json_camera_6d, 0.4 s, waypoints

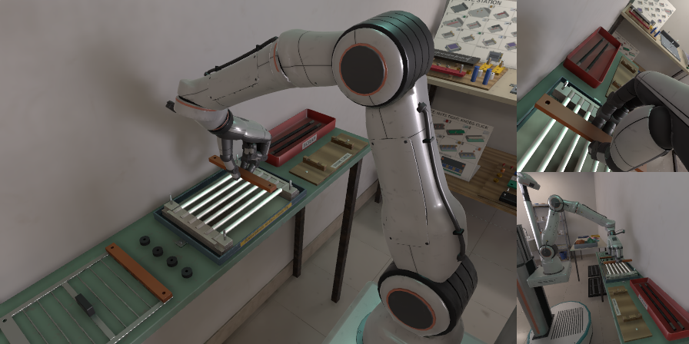R -44 -6 1044, 3 81 58, 65 -45 61, 18, tips 21 47 176, 33 87 178, 9 87 178, -15 61 79, -31 60 72. Base. Camera 1570, -2 -81 -58
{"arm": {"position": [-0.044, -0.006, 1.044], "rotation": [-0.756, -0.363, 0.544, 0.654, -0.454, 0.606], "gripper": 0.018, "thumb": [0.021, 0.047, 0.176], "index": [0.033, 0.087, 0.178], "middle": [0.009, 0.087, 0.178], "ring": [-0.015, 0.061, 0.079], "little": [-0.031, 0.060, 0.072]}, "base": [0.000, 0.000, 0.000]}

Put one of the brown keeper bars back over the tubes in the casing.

{"arm": {"position": [0.010, -0.040, 1.095], "rotation": [-0.762, -0.360, 0.538, 0.646, -0.472, 0.599], "gripper": 0.004, "thumb": [0.023, 0.069, 0.170], "index": [0.032, 0.077, 0.175], "middle": [0.009, 0.076, 0.173], "ring": [-0.015, 0.062, 0.079], "little": [-0.031, 0.059, 0.072]}, "base": [0.000, 0.000, 0.000]}
